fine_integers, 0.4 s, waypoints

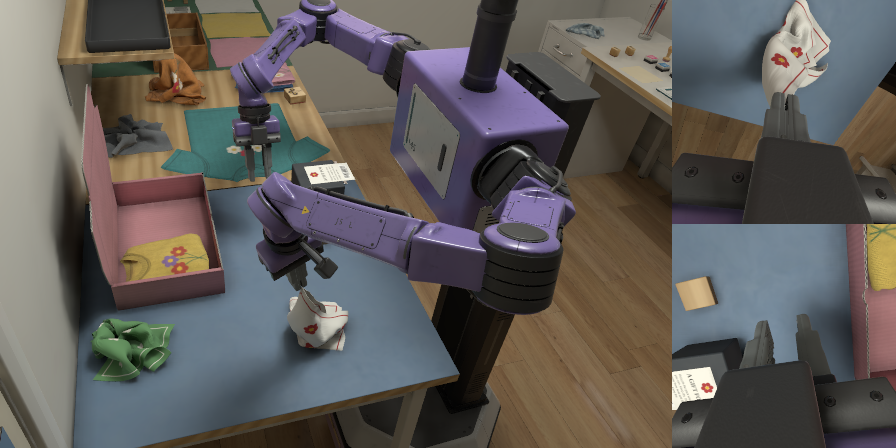R 426 -182 167, 0 30 -95, 100 -2 0, 25. L 436 172 191, -20 -18 -96, -94 -26 24, 1. Base. Camera 631 825 896, -28 -71 -64, -95 31 7
42629,-18223,16746,-20795,-20366,-3134,2531,43593,17188,19096,23036,-17255,-758,139,0,0,0

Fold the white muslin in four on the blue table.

43031,-17141,16736,-20790,-20365,-3130,2531,48061,21018,14191,21948,-18195,-1136,431,-2,0,1
